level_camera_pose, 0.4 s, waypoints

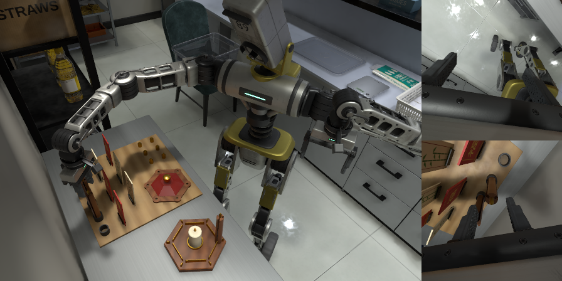R -388 814 623, 0 100 0, -19 0 -98, 48. L 349 656 612, 0 100 0, -88 0 48, 110. Base. Camera 1010, 2 69 72, 100 -3 0
R403703406500600500481500402048 L587664403500600500412500548110 B500500500

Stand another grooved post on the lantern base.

R403717406
